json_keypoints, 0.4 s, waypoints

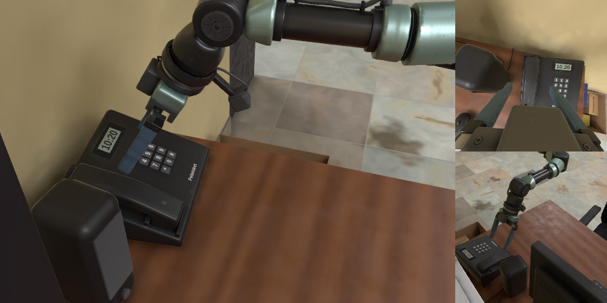R 448 -482 186, 7 -51 -86, -99 -14 0, 80. Camera 927 -196 645, -72 -23 -66, -30 95 0
{"arm": {"points": [439.7, -421.1, 288.9, 497.3, -475.1, 185.6, 398.2, -488.7, 185.9]}}

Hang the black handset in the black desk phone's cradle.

{"done": true}
